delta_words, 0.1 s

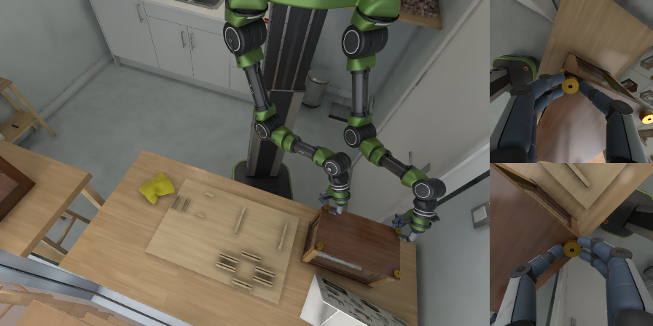R 409 969 435, 0 100 0, -44 0 90, 20, tips 0 -20 145, 12 18 147, -12 18 146. L 683 968 337, 0 100 0, 2 0 -100, 21, tips 0 20 146, 12 -18 147, -12 -18 147. Base. Camera 2038, 5 83 55, 100 -6 0

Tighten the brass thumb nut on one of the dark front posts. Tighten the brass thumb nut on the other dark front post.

R right 0 cw 17 close 17t500509497i500493498m500494498 L down 1 cw 17 close 19t500485494i500511496m500511496 B500500500
